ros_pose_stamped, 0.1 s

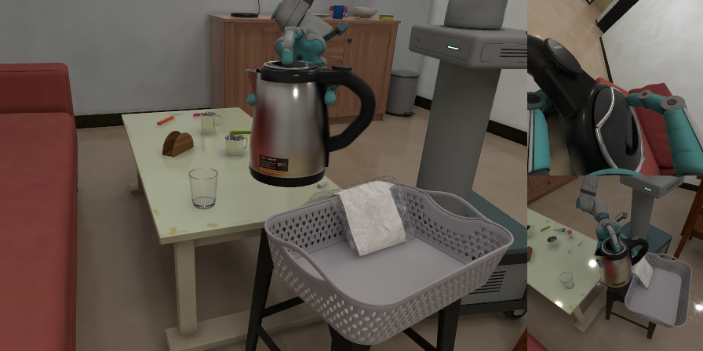R 633 344 830, 42 89 -20, 86 -31 40, 124, tips 0 -92 179, 28 16 174, -79 45 179. Camera 838 1184 988, -17 -90 -39, -98 18 3
pose: {position: {x: 0.6334, y: 0.3440, z: 0.8302}, orientation: {x: -0.554, y: -0.543, z: -0.592, w: 0.219}}
gripper: {position: 0.1242}
thumb: {thumb_x: 0.0000, thumb_y: -0.0920, thumb_z: 0.1791}
index: {index_x: 0.0284, index_y: 0.0159, index_z: 0.1736}
middle: {middle_x: -0.0792, middle_y: 0.0449, middle_z: 0.1794}

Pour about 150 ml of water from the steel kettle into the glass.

pose: {position: {x: 0.6593, y: 0.3084, z: 0.8247}, orientation: {x: -0.596, y: -0.502, z: -0.588, w: 0.214}}
gripper: {position: 0.1096}
thumb: {thumb_x: 0.0010, thumb_y: -0.0709, thumb_z: 0.1821}
index: {index_x: 0.0283, index_y: 0.0159, index_z: 0.1737}
middle: {middle_x: -0.0567, middle_y: 0.0231, middle_z: 0.1833}
